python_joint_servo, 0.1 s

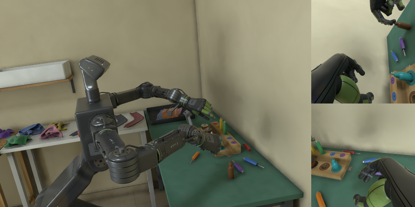R joints 89 86 -90 118 84 -37 60, 472 -284 122, 13 62 -77, 98 -20 0, 35, tips 15 22 124, 24 72 126, 6 71 125, -10 40 66, -22 39 59. L joints 91 23 -88 98 43 -35 13, 574 -92 179, 68 -18 -72, -15 92 -37, 27, tips 15 -18 124, 15 -77 126, 6 -43 76, -10 -40 66, -21 -39 60. Torso joints 275. Base. Camera 55 -1254 663, 20 94 -29, 96 -24 -12
right.servo_j([1.552, 1.495, -1.578, 2.060, 1.469, -0.646, 1.050])
right.gripper.move(0.035)
right.move_thumb(0.015, 0.022, 0.124)
right.move_index(0.024, 0.072, 0.126)
right.move_middle(0.006, 0.071, 0.125)
right.move_ring(-0.010, 0.040, 0.066)
right.move_little(-0.022, 0.039, 0.059)
left.servo_j([1.582, 0.396, -1.530, 1.702, 0.746, -0.611, 0.233])
left.gripper.move(0.027)
left.move_thumb(0.015, -0.018, 0.124)
left.move_index(0.015, -0.077, 0.126)
left.move_middle(0.006, -0.043, 0.076)
left.move_ring(-0.010, -0.040, 0.066)
left.move_little(-0.021, -0.039, 0.060)
torso.move(0.275)
base.move(0.000, 0.000, 0.000)

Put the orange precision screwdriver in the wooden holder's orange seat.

right.move_middle(0.006, 0.072, 0.125)
right.move_little(-0.021, 0.039, 0.059)
left.gripper.move(0.068)
left.move_thumb(0.015, 0.005, 0.125)
left.move_index(0.020, -0.099, 0.126)
left.move_middle(0.005, -0.074, 0.118)
